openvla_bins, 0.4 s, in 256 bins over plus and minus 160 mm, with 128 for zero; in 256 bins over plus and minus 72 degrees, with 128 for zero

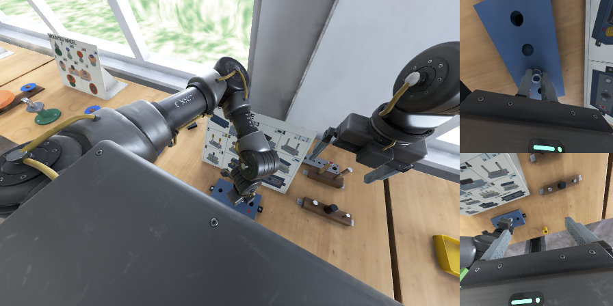R 252 29 348, 0 53 85, 88 41 -25, 110. L 46 185 626, 0 53 85, 81 -50 31, 19. Base. Camera 674, 0 -53 -85

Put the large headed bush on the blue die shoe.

128 128 128 128 128 128 255 128 128 128 128 128 128 74 128 128 128
